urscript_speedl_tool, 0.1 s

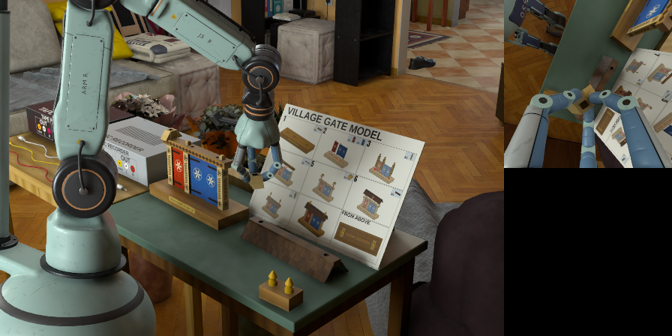R -2 584 1387, -7 97 24, 75 -11 66, 18, tips 0 -20 146, 9 6 143, -17 11 147. Base. Camera 812, 0 38 92, 100 1 0

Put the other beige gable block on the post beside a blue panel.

speedl(in_tool([0.256, 0.129, -0.033, -0.26, -0.17, 1.07]), a=5)
rq_move(249)
set_thumb([0.000, 0.000, 0.000])
set_index([0.000, 0.000, 0.000])
set_middle([0.000, 0.000, 0.000])
set_base([0.000, 0.000, 0.00])
